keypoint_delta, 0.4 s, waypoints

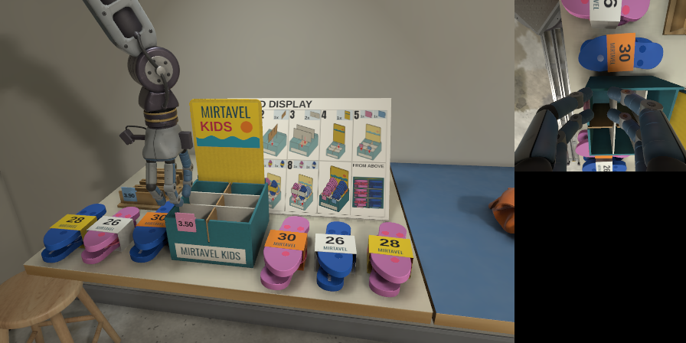R -184 333 650, 0 100 1, 19 -1 98, 21, tips 19 -18 146, 18 18 146, -18 18 146, -18 -18 146. Base. Camera 475, -2 41 91, 100 4 0

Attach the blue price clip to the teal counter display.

R406509614499499495502499504t500500500i500500500m500500500r500500500 B500500500
